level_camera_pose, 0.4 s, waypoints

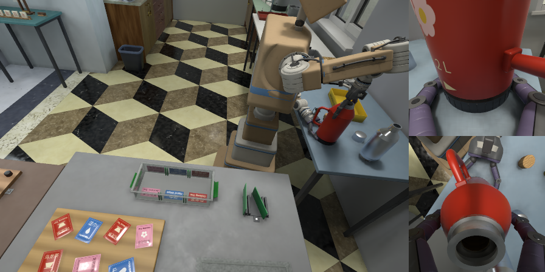R 712 592 794, 1 100 1, 85 -1 52, 99, tips 0 -60 146, 0 56 147. L 706 760 803, 35 19 -92, -94 0 -35, 99, tips 0 58 147, 0 -58 147. Base. Camera 1552, 4 71 71, 100 -6 0
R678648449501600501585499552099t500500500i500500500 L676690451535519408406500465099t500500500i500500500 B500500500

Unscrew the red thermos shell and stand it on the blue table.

R678648449500600501515499599084t500541497i500440485 L676690451535519408406500465084t500459495i500561485
